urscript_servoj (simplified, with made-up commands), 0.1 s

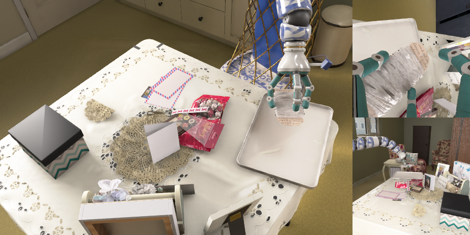R joints -43 33 -11 0 -11 -20 83, 676 664 155, 46 47 -75, 89 -32 33, 95, tips 0 -51 148, 51 30 147, -48 29 147. Torso joints 358. Camera 1304 1034 870, -35 -57 -74, -79 60 -9
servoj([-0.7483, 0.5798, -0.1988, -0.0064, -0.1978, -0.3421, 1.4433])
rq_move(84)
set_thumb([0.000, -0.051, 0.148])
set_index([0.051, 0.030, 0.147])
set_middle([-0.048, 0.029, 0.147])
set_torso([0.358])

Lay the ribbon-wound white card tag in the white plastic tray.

servoj([-0.7447, 0.5796, -0.2007, -0.0060, -0.1975, -0.3424, 1.4436])
rq_move(111)
set_thumb([0.000, -0.047, 0.148])
set_index([0.052, 0.030, 0.147])
set_middle([-0.044, 0.024, 0.147])
